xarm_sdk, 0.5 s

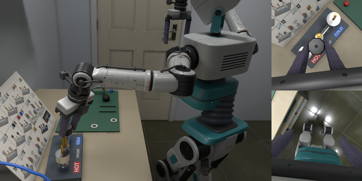R 302 40 361, 0 0 -100, 0 -100 0, 128. L 23 740 160, 32 16 -93, 47 -88 1, 42. Base. Camera -692 910 685, 76 -48 -45, -51 -86 6
right.set_servo_cartesian([302.0, 40.2, 361.4, -179.9, 0.0, 0.0])
right.set_gripper_position(850)
left.set_servo_cartesian([22.7, 740.5, 160.1, 179.6, -20.8, 28.1])
left.set_gripper_position(281)
base.move(0.0, 0.0, 0.0)

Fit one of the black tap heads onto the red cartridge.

right.set_servo_cartesian([302.0, 40.0, 361.5, -179.9, 0.0, 0.0])
left.set_servo_cartesian([-16.0, 773.2, 157.5, 179.9, -20.6, 32.3])
left.set_gripper_position(247)
